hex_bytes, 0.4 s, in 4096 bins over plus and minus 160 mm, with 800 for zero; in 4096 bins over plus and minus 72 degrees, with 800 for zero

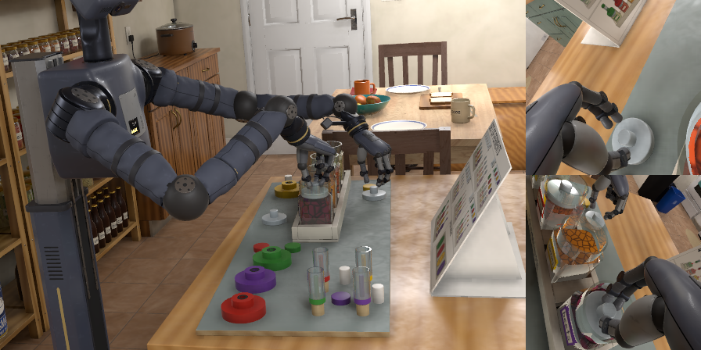R 83 522 1721, -3 100 4, 80 0 60, 13, tips 15 32 124, 24 60 126, 6 60 125, -10 43 56, -22 41 51. L 258 605 1971, 0 100 1, -70 0 72, 32, tips 15 -23 124, 24 -70 125, 6 -70 125, -10 -40 66, -22 -39 59. Base. Camera 669, -2 28 96, 100 8 0

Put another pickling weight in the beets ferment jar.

8657FC693800800800CA57EF71483780789A82680188181F8008008008008008008087F98B080180E7F2D3C8027D380080083E8007FD83E800800800800800800800800800800
